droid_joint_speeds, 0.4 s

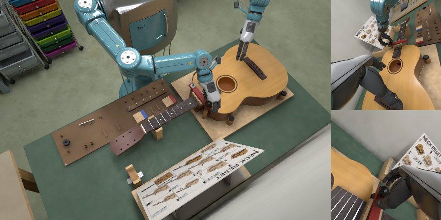R joints 89 -1 -85 67 45 -82 77, 599 42 159, 0 0 -100, 99 -14 0, 50, tips 12 13 125, 24 78 125, 6 78 125. L joints 80 76 -63 113 96 -64 -9, 461 304 229, 0 0 -100, -71 71 0, 96, tips 15 12 123, 21 -106 124, 4 -106 125. Torso joints 318. Base. Camera 919 -389 1089, -38 24 -89, 52 85 0

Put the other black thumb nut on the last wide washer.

[0.00, 0.02, 0.00, 0.04, 0.00, -0.02, 0.01, 0.50, 0.001, 0.005, 0.000, 0.000, 0.000, 0.000, 0.000, 0.000, 0.000, 0.00, 0.00, 0.00, 0.00, 0.00, 0.00, 0.00, 0.00, 0.000, 0.000, 0.000, 0.000, 0.000, 0.000, 0.000, 0.000, 0.000, 0.000, 0.000, 0.000, 0.000]
